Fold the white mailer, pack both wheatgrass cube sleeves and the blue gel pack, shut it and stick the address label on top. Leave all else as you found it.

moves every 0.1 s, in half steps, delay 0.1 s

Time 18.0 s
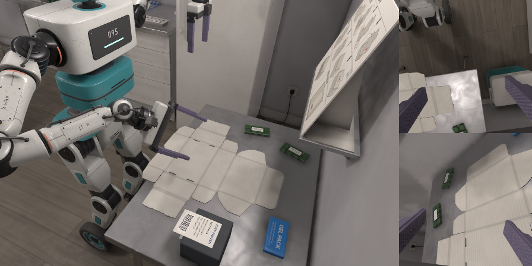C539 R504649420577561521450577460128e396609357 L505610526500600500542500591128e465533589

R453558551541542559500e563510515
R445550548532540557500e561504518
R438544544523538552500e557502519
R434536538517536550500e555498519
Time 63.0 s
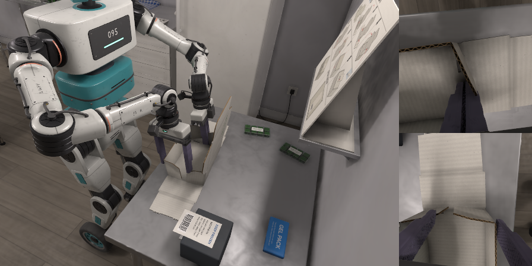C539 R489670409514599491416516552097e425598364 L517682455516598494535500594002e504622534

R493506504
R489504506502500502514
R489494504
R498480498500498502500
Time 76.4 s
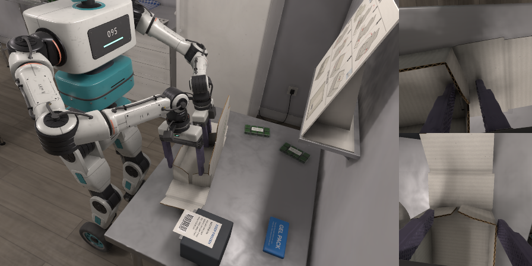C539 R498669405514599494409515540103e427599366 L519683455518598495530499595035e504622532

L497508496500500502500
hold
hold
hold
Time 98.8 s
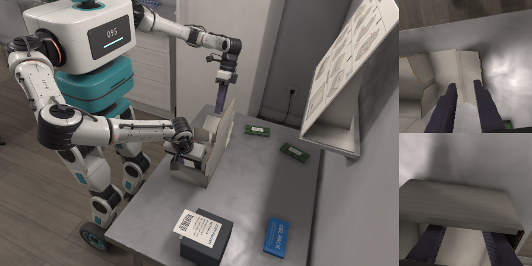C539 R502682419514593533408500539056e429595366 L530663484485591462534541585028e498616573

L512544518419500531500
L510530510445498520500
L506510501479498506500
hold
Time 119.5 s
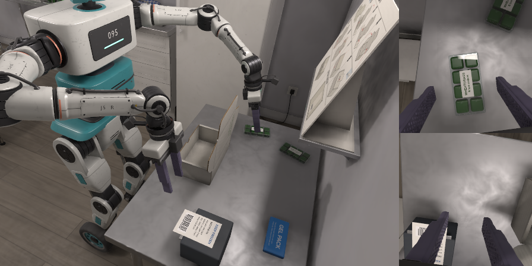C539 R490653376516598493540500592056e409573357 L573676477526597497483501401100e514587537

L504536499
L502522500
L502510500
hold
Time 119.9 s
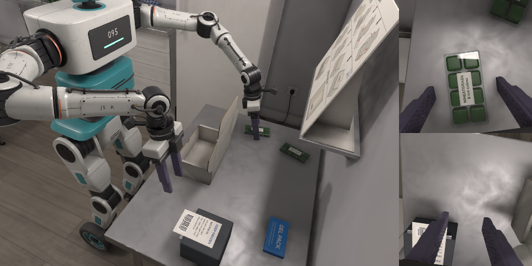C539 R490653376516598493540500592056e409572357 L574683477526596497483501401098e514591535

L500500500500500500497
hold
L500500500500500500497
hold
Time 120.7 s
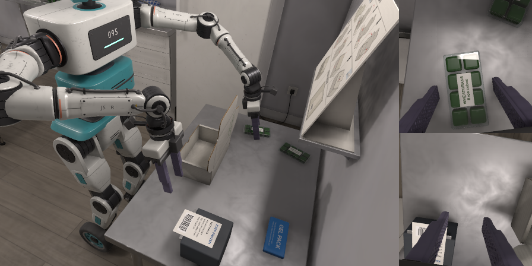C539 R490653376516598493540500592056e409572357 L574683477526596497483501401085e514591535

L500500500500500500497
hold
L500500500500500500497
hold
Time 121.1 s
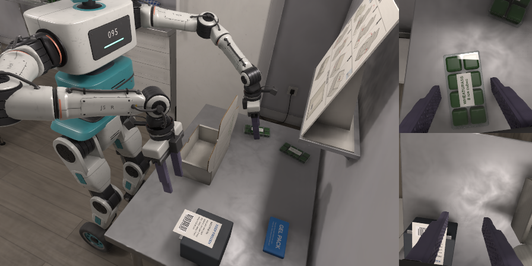C539 R490653376516598493540500592056e409572357 L574683477526596497483501401079e514591535

L500500500500500500497
hold
L500500500500500500497
hold
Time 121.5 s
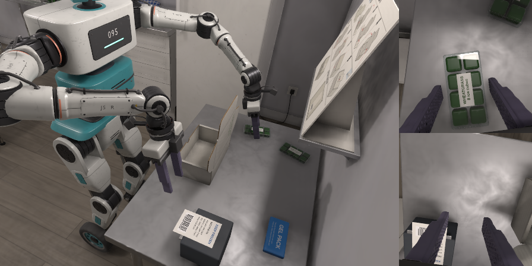C539 R490653376516598493540500592056e409572357 L574683477526596497483501401073e514591535

L500500500500500500497
hold
L500500500500500500497
hold
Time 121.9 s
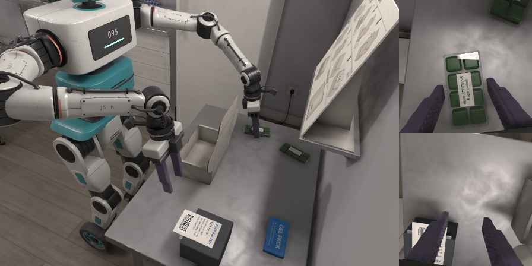C539 R490653376516598493540500592056e409572357 L574683477526596497483501401070e514591535

L500500500500500500497
hold
L500500500500500500497
hold
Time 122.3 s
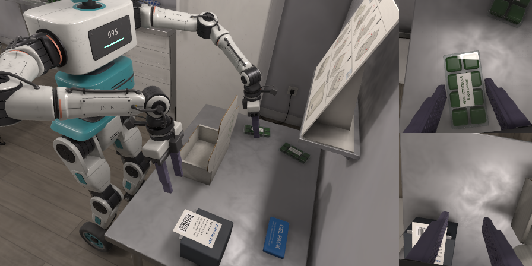C539 R490653376516598493540500592056e409572357 L574683477526596497483501401061e514591535

L500500500500500500497
hold
L500500500500500500497
hold
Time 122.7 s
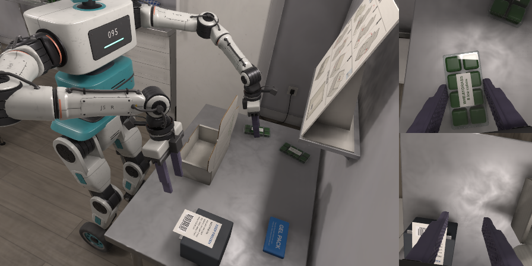C539 R490653376516598493540500592056e409572357 L574683477526596497483501401058e514591535

hold
L500500500500500500497
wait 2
L498484500
L494464501
L492434502
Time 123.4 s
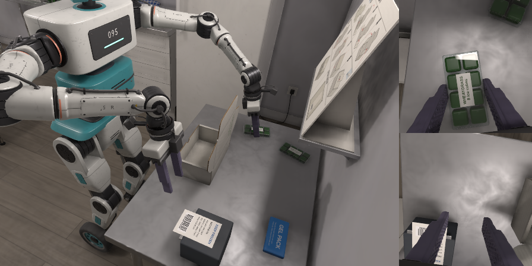C539 R490653376516598493540500592056e409572357 L573681477526596497483501401058e514589536

L490418502
L494442499
hold
L500500500
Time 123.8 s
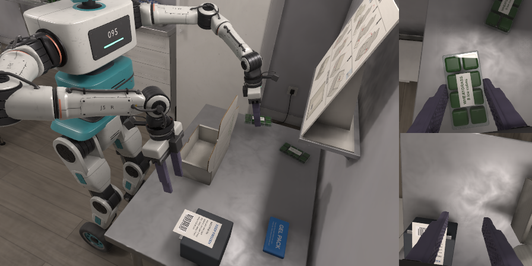C539 R490652376516598493540500592056e409572357 L572668477526596497483501401058e514583540

hold
L495496503500498500500e499492504
L466486523500484500500e496474531
L438474546500468500500e493460555
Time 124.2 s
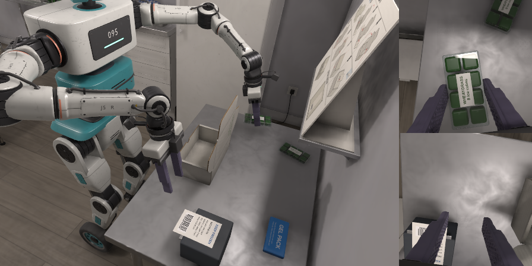C539 R490653376516598493540500592056e409573357 L570667478526596497486501401058e514580543

L424468555500460500500
L416470548500458502500
L412478520500456502500
L410484488502454502500
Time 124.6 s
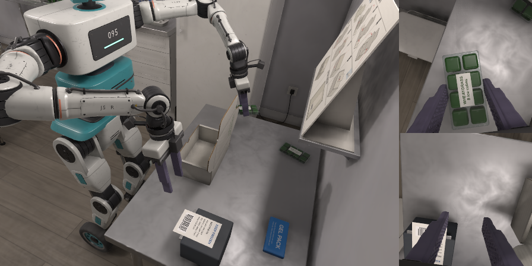C539 R490653376516598493540500592056e409573357 L553661488526596504515500401058e512573553

L414490461502456502500
L422496441500460502500e507492427
L427500434500462502500e505494415
L430500431500462500500e500498412
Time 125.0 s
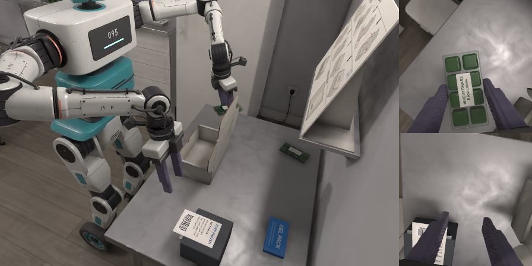C539 R490652376516598493540500592056e409572357 L535659479523596513546501411058e513571539

L437502425500462500500e495504407
L446500417500462502500e488506404
L457498411500462500500
L465500409500462500500
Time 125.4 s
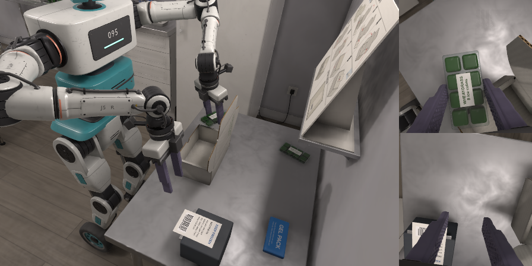C539 R490653376516598492540500592056e409573357 L523659464519596519567501426058e511572523

L469502409498462500500
L469504409498464500500
L472522414498468498500
L477544429500472498500
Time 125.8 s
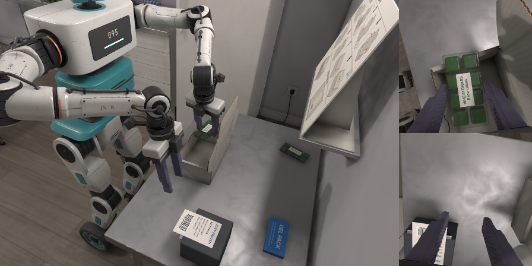C539 R490653376516598492540500592056e409573357 L514660441511596524587502451058e501580496

L487570458500482498500e462546445
L499586484
L504574499
L502550502
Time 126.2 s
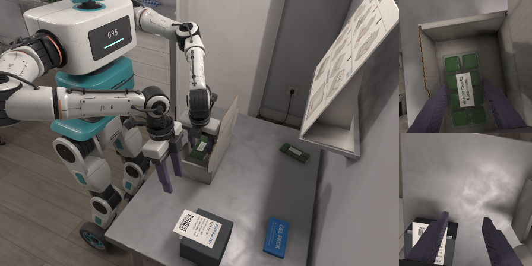C539 R490653376516598493540500592056e409572357 L512676433509596525592502461058e495591488

L502528500
L502518500500500500515
L502508500
hold
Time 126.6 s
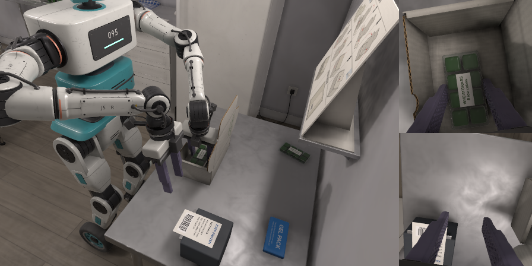C539 R490653376516598493540500592056e409573357 L512682434509596525592501461058e494594487

hold
hold
hold
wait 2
L500456500
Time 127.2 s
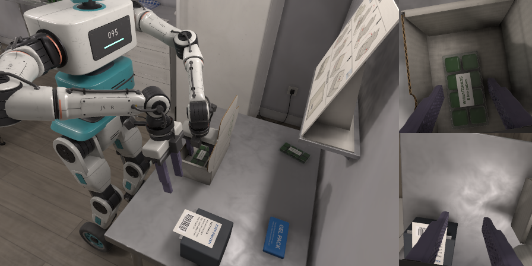C539 R490653376516598493540500592056e409573357 L512682434509596525592501461073e494594487

L500410502e517442515
L501392504498500500500e519428521
L500402510496496499527
L501434535489486496500
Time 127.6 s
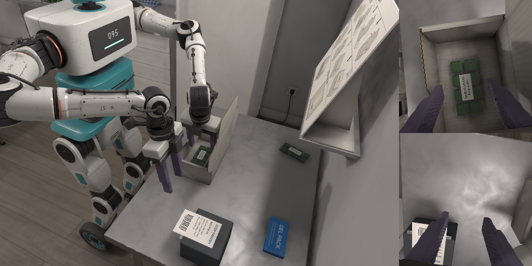C539 R490652376516598493540500592056e409572357 L512663434510597523592500461073e498580492

L499466562481476496500
L500480580475470497500
L501486592471466496500e547468645
L500492596468464494500e532476653
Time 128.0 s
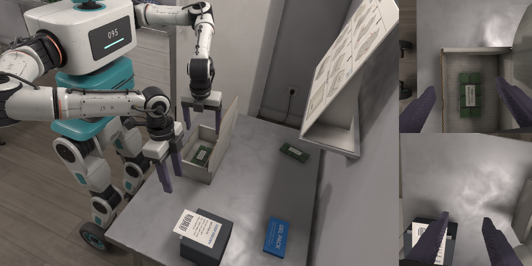C539 R490653376516598493540500592056e409573357 L512655448510599509598492480100e510571519

L500494598468464494500e516488654
L504494599471464496500e499498653
L511494600473468496500e483504653
L519494598476472495500
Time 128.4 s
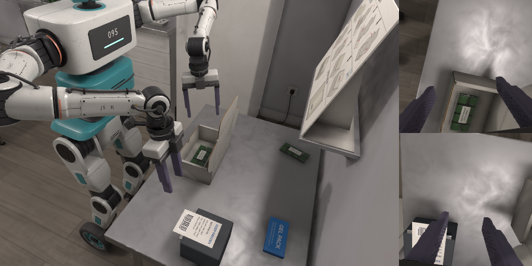C539 R490653376516598493540500592056e409573357 L513654470516598489598485510100e511570554

L532498593481476496500
L555500576483480497500
L581502553485482499500
L574502530489486498500
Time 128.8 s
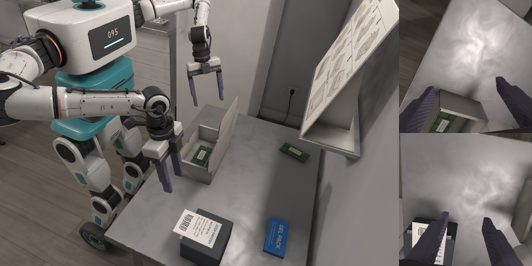C539 R490652377516598493540500592056e409572357 L523653488522595476595486529100e502576579

L537500513
hold
hold
hold
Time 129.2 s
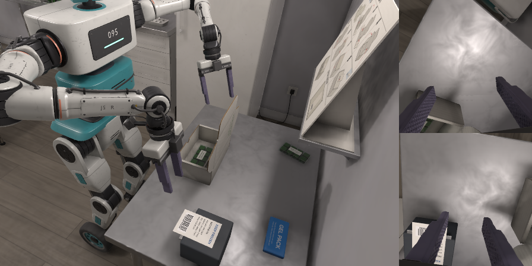C539 R490653376516598493540500592056e409572357 L531653491523594474593486534100e501577581

hold
hold
L500500498
hold
hold
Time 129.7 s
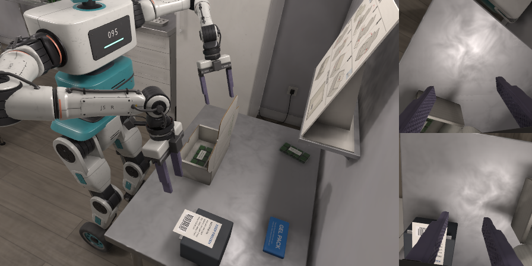C539 R490653376516598493540500592056e409572357 L530653490524594474593486533100e501576580

hold
B504500500
B516500500
B529500500
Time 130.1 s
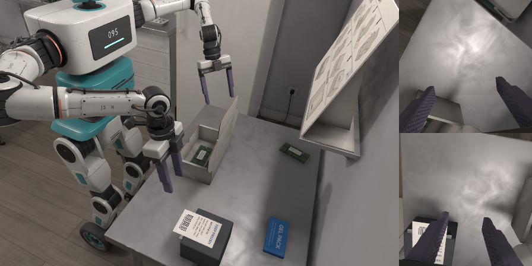C539 R491652376517598492540500592056e411572355 L532652489524594474593485533100e504576579

B535500500
B529500500
hold
hold
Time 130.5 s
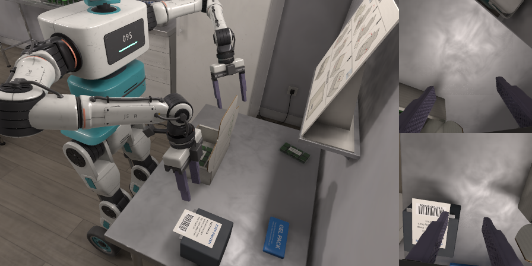C539 R503653370516598493540500592056e421572351 L544653484523594475593486533100e513576575

hold
R526500466496500491540 L547500502493492497500 B501500500
R558504435492498481540 L598504500485484497500
R577510437491498477540 L612506491483480495500
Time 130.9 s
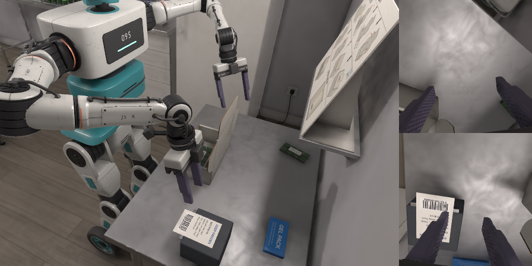C539 R509653363523597490539500592066e422574350 L554653484526592471591487540100e514578575

R583512456491500477540e526512509 L606506480482478493500e517508476
R590514473491500475540e540512514 L600510459480478494500e526508458
R597520484489498476500e546518517 L594518439480480494500e531514442
R599524494489498478500e552524522 L585522427480480494500
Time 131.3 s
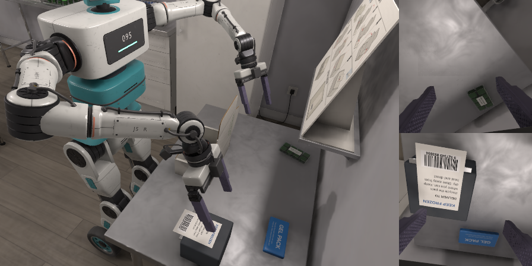C539 R525655356537592484539500592128e427576352 L573655478533587464584490554100e517579569

R598520500491498477500e552522526 L577520420482480493500
R597520502491498477500 L573522417482480493500
R597522502491498477500 L572522415482480493500
R597522502491498477500 L572524415482480493500
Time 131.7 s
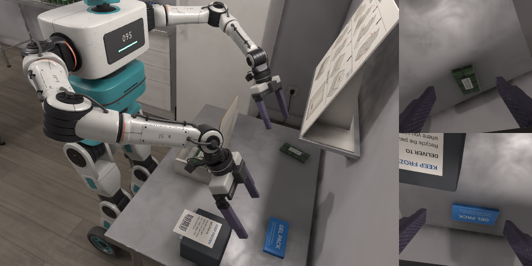C539 R549661356553582478538500593128e442583359 L592661458543580458573496568100e525586548

R590518501491500477500 L568522422482482493500
R556512503495500485500 L541512453489488496500
R519504504 L513502483
hold
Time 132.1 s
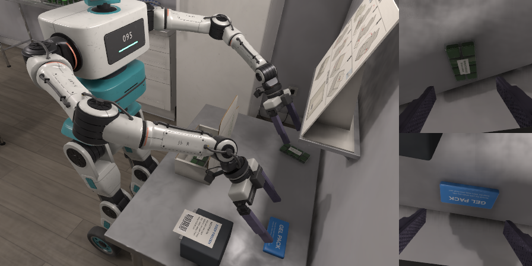C539 R561664355561576475537500593128e449589365 L602664448549576457567500575100e527592536

L500500498
hold
hold
hold
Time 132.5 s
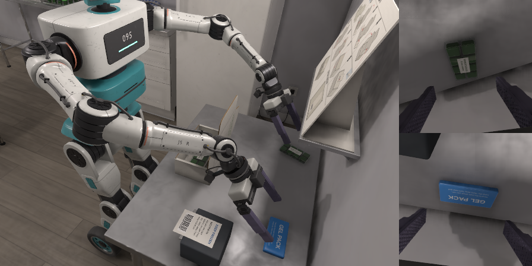C539 R561664356561575475537500593128e449589365 L602664447549575456567500575100e527592536

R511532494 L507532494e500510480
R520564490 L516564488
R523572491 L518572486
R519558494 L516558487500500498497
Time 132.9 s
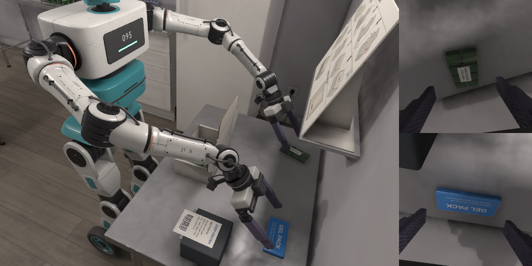C539 R564673354561575476537500593128e452594368 L604673446549576456567500574100e526595531

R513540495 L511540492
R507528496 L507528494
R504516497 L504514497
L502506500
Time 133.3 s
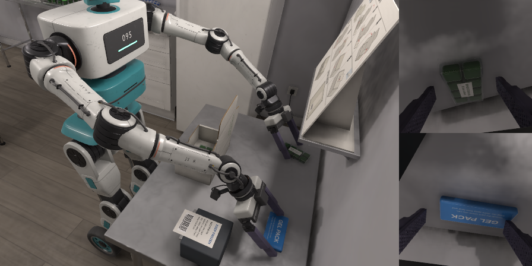C539 R567679354562575476537498593128e456601374 L606681444550575456567500574097e524603524

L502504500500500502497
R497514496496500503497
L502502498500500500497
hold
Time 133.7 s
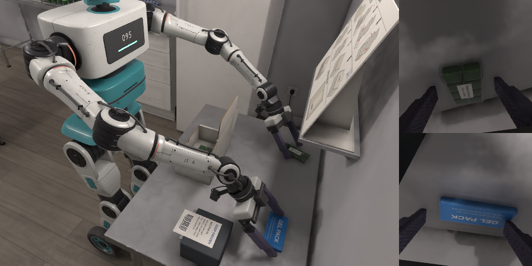C539 R567679354563574477536498593128e455601373 L606681444549575456567500574091e524603524

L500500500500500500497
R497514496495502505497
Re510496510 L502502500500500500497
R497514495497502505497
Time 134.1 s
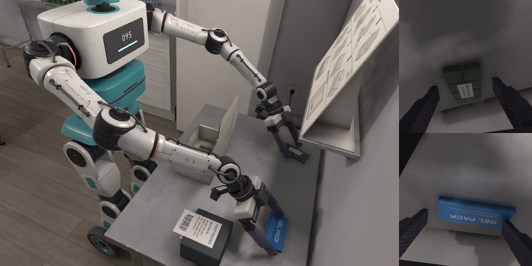C539 R567679354563574477537498593122e456601374 L606681444549575456567500574085e524603525

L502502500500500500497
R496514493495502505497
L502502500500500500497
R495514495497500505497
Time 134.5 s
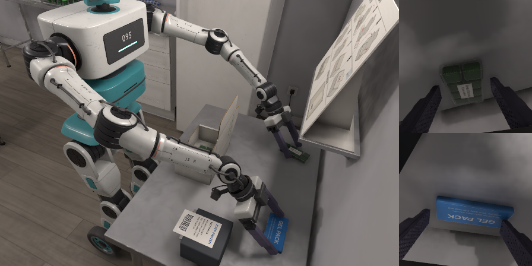C539 R567679354563574477537498593116e456601374 L606681444549575456567500574079e524603525

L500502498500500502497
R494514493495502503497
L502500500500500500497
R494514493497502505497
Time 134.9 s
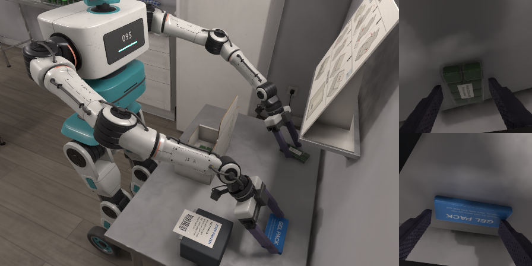C539 R567679354563574477537498593111e456601374 L606681444549575456567500574073e524603525

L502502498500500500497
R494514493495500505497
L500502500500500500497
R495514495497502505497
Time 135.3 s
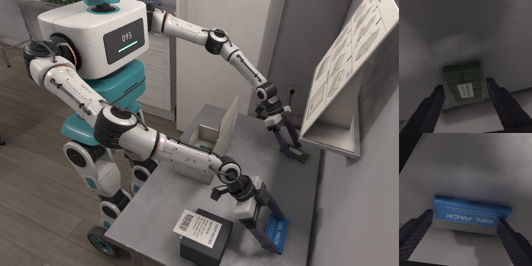C539 R568679354563574477537498593106e456601374 L606681444549575456567500574067e524603525

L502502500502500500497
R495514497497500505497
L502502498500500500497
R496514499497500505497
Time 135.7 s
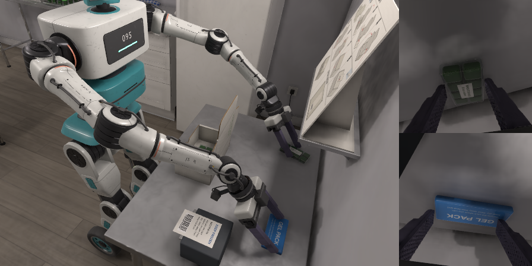C539 R567679354563574477537498593103e456601374 L606681444549575456567500574061e524603524

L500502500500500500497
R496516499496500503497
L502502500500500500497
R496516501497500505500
